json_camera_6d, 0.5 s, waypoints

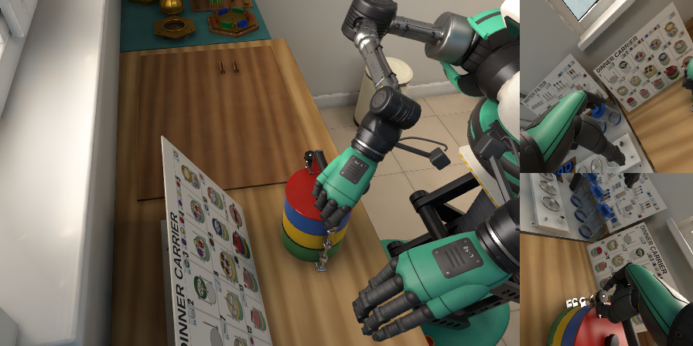R 137 80 761, -16 59 79, -59 59 -55, 13, tips 16 27 124, 15 67 126, 7 44 70, -9 40 63, -22 39 57. L 183 158 520, -2 67 74, 98 -12 14, 96, tips 15 12 123, 21 -106 124, 4 -106 125, -13 -107 122, -28 -104 102. Base. Camera 802, 2 -67 -74
{"right": {"position": [0.137, 0.080, 0.761], "rotation": [0.791, 0.555, -0.257, -0.591, 0.586, -0.554], "gripper": 0.013, "thumb": [0.016, 0.027, 0.124], "index": [0.015, 0.067, 0.126], "middle": [0.007, 0.044, 0.070], "ring": [-0.009, 0.040, 0.063], "little": [-0.022, 0.039, 0.057]}, "left": {"position": [0.183, 0.158, 0.520], "rotation": [-0.180, -0.732, 0.657, 0.983, -0.118, 0.137], "gripper": 0.096, "thumb": [0.015, 0.012, 0.123], "index": [0.021, -0.106, 0.124], "middle": [0.004, -0.106, 0.125], "ring": [-0.013, -0.107, 0.122], "little": [-0.028, -0.104, 0.102]}, "base": [0.000, 0.000, 0.000]}

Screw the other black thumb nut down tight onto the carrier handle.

{"right": {"position": [0.137, 0.080, 0.761], "rotation": [0.790, 0.556, -0.257, -0.592, 0.585, -0.555], "gripper": 0.005, "thumb": [-0.001, 0.033, 0.124], "index": [0.032, 0.061, 0.126], "middle": [0.007, 0.044, 0.070], "ring": [-0.009, 0.040, 0.062], "little": [-0.021, 0.039, 0.057]}, "left": {"position": [0.183, 0.158, 0.520], "rotation": [-0.180, -0.732, 0.658, 0.983, -0.118, 0.138], "gripper": 0.096, "thumb": [0.015, 0.012, 0.123], "index": [0.021, -0.106, 0.124], "middle": [0.004, -0.106, 0.125], "ring": [-0.013, -0.107, 0.122], "little": [-0.028, -0.104, 0.102]}, "base": [0.000, 0.000, 0.000]}
